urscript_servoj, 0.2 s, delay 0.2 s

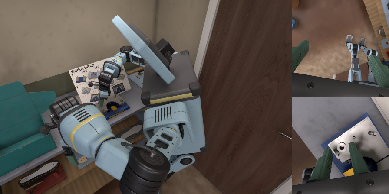R joints 105 43 -92 121 71 -80 62, 450 -142 982, 28 9 -96, 32 -95 0, 31. L joints -4 123 39 114 123 -88 41, 384 340 1185, 0 0 -100, 0 -100 0, 110. Torso joints 472. Base. Camera 133 712 1770, 1 -77 -64, -100 -4 3
servoj([1.8240, 0.7433, -1.6053, 2.1140, 1.2374, -1.3891, 1.0753]) # right
rq_move(183) # right
servoj([-0.0766, 2.1466, 0.6743, 1.9876, 2.1402, -1.5414, 0.7089]) # left
rq_move(0) # left
set_torso([0.472])
set_base([0.000, 0.000, 0.0000])

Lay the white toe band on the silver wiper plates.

servoj([1.8221, 0.7338, -1.6067, 2.1050, 1.2364, -1.3893, 1.0757]) # right
servoj([-0.0814, 2.1455, 0.6725, 1.9806, 2.1379, -1.5408, 0.7017]) # left
set_base([0.003, 0.003, 0.0000])
